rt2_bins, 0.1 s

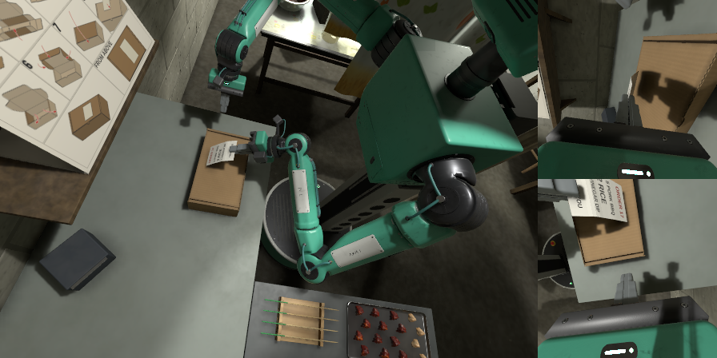R 565 -178 170, 4 25 -97, 99 -16 0, 0. L 528 -14 168, 86 -13 -50, -49 8 -87, 0. Base. Camera 595 409 876, -22 -41 -88, -97 4 23

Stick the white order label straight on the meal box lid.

0 128 128 128 128 128 128 255 128 128 128 128 128 128 254 128 128 128
